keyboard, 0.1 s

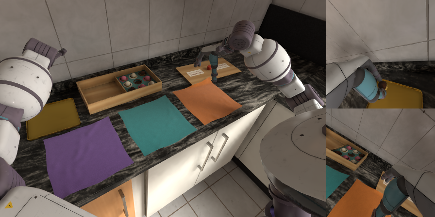R 247 491 792, 0 100 0, -47 0 88, 119, tips 21 -14 152, 30 130 154, 6 130 155. L -496 550 626, 0 100 0, 96 0 -29, 13, tips 21 -34 154, 23 -82 155, 9 -54 88. Base. Camera 662, 5 70 72, 100 -7 0

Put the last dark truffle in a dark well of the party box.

L> d18 r1 w11 x4
